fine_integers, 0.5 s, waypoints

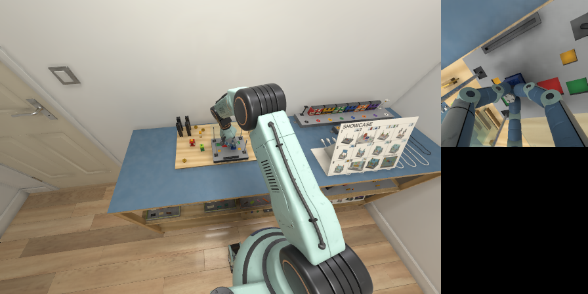R 571 60 73, -8 -28 -96, 84 51 -22, 9, tips 0 -15 146, 7 3 145, -12 8 146. Base. Head -7 53. Camera 41 200 764, 60 -8 -80, -13 -99 0
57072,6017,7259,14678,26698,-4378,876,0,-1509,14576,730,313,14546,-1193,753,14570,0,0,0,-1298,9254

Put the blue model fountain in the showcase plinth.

57060,6037,6283,14719,26728,-4367,0,-200,187,13676,-426,-64,13929,833,-1003,12935,-25,24,-1,-1300,9248
